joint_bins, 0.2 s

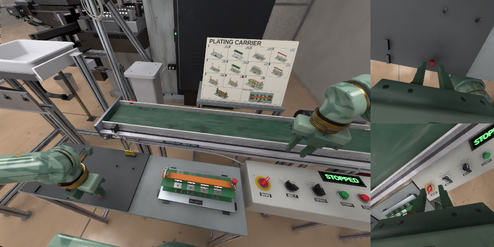R joints 87 62 -79 112 -131 114 32, 446 -302 993, 0 0 -100, -34 -94 0, 31. L joints 82 88 -114 138 80 -77 79, 256 352 852, 0 0 -100, 0 -100 0, 30. Torso joints 334. Base. Head 9 46. Camera 147 13 1371, 69 11 -72, 16 -99 0

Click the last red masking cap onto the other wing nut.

128 128 128 128 128 128 128 71 121 123 124 122 117 138 129 69 128 128 128 128 128 128
